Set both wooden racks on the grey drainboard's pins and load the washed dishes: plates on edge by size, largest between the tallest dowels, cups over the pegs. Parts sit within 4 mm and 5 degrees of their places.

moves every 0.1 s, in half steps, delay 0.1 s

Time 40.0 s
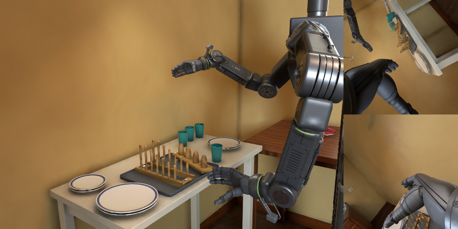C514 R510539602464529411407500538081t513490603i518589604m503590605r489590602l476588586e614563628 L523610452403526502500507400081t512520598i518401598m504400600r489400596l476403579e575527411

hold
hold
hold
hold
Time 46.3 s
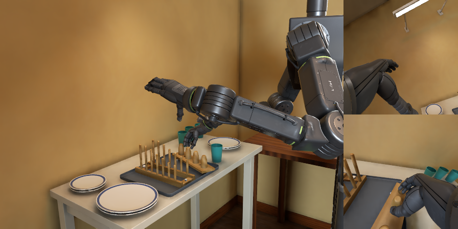C514 R515629608459588477452500588044t513511605i518568606m503567605r490568602l477569592e620581600 L492547463457558570559576473081t513520598i518401598m504400600r489400596l476403579e593564428

hold
hold
R501522503e494496508
R499544506502498501500e488494512
R499562506e483494508
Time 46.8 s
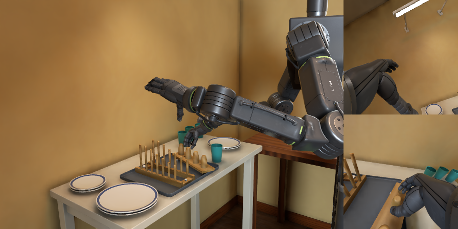C514 R515631608459588477452500588044t513511605i518568606m503567605r490568602l477569592e619581601 L492547463457558570559576473081t513520598i518401598m504400600r489400596l476403579e593564428

R502562505
R503544503
hold
hold
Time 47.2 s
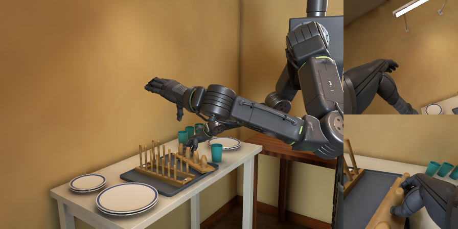C514 R515639609459588478451500587044t513511605i518568606m503567605r490568602l477569592e617580601 L492547463457558570559576473081t513520598i518401598m504400600r489400596l476403579e593564428

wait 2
R502500501t500503500i500497500m500497500r500497500l500498500
Rt500505500i500495500m500495500r500495500l500496500
Ri500495500m500495500r500495500l500496500
Rt500505500i500494500m500495500r500495500l500496500
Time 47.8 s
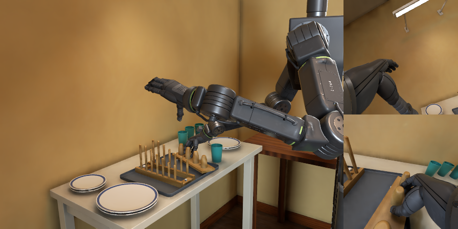C514 R515640609459588478451500587037t513514605i518564606m503564605r490565602l477567592e617580601 L492547463457558570559576473081t513520598i518401598m504400600r489400596l476403579e593564428

Rt500504500i500494500m500495500r500495500l500496500
Rt500504500i500494500m500495500r500495500l500496500
Rt500504500i500494500m500495500r500495500l500496500
Rt500505500i500494500m500495500r500495500l500495500
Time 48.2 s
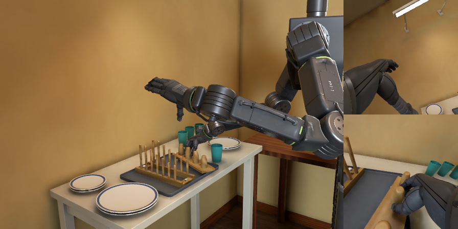C514 R515640609459588478451500587027t513519605i518558606m503558605r490559602l477562592e617580601 L492547463457558570559576473081t513520598i518401598m504400600r489400596l476403579e593564428

Rt500500499i500499500m500495500r500495500l500495500
Rt500502499i500497499m500499500r500494500l500495500
Rt501510498i500493498m500499499r500495500l500493500
Rt501518496i500490498m500498499
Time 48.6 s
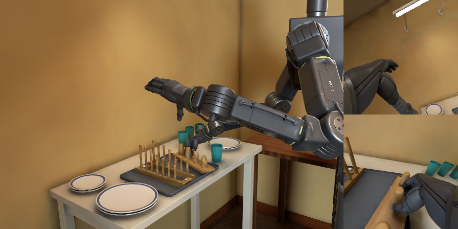C514 R515640609459588478451499587025t513518604i518556606m503555606r490552602l477556592e617580601 L492547463457558570559576473081t513520598i518401598m504400600r489400596l476403579e593564428

Rt501517496i499491498
Rm500497499r500499500
Ri499489497
Rm500496498
Rt502515496
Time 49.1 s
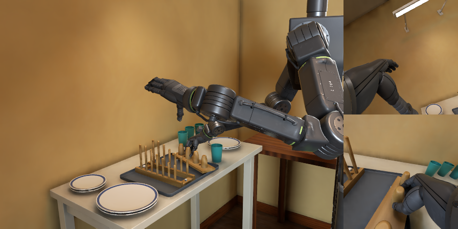C514 R515640609459588478451499587022t512521604i518556606m503555605r490550602l477551592e617580601 L492547463457558570559576473081t513520598i518401598m504400600r489400596l476403579e593564428

R502494501
R502490501t502516496
R497484501500496500500
R495480502500490500500t502517495i499488496
R488482503499480502500m501496499
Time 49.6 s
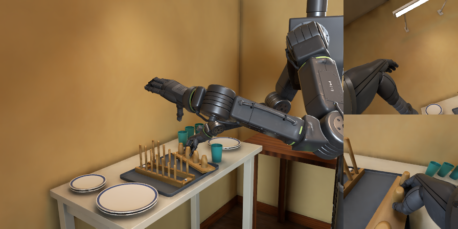C514 R514638609460589477450499586022t512521604i518556606m503555605r490550602l477551592e617580602 L492547463457558570559576473081t513520598i518401598m504400600r489400596l476403579e593564428

R482484505499472502500t503518495m501495499
R476488505498466499500t504520494i500487496
R473490506498464499500m500495498
R472492505498462499500
